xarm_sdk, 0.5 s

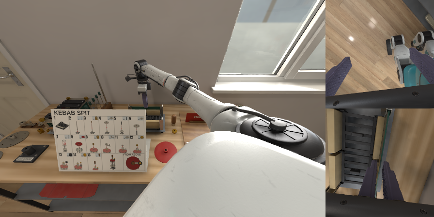R 586 -474 124, 0 0 -100, 61 -79 0, 13. L 248 279 365, 0 0 -100, 0 -100 0, 128. Base. Head -52 38. Camera 123 -68 561, 49 -62 -61, -79 -61 0
right.set_servo_cartesian([586.4, -473.7, 124.4, 180.0, 0.1, 37.4])
right.set_gripper_position(83)
left.set_servo_cartesian([248.0, 278.9, 364.7, 180.0, 0.0, 0.0])
left.set_gripper_position(850)
base.move(0.0, 0.0, 0.0)
head.move(-52.1, 37.7)

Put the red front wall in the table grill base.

right.set_servo_cartesian([507.0, -508.4, 154.2, 180.0, 0.2, 37.3])
right.set_gripper_position(124)
left.set_servo_cartesian([247.8, 278.9, 364.8, 180.0, -0.1, 0.0])
